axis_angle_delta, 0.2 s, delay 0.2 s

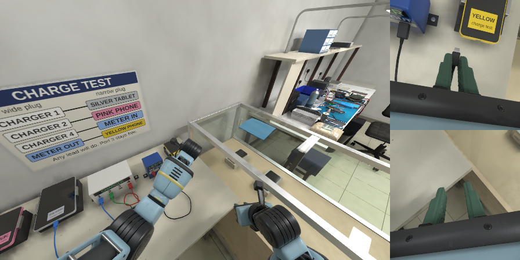R 353 -179 85, 57 9 -81, 15 -99 0, 29. L 576 83 79, 42 31 -85, 59 -81 0, 11. Base. Camera 106 0 633, 81 0 -59, 0 -100 0

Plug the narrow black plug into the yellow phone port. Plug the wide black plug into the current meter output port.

right position: 0.0 0.0 0.0
left position: 2.3 -1.8 -1.1; gripper: 0.0
base: 0.0 0.0 0.0
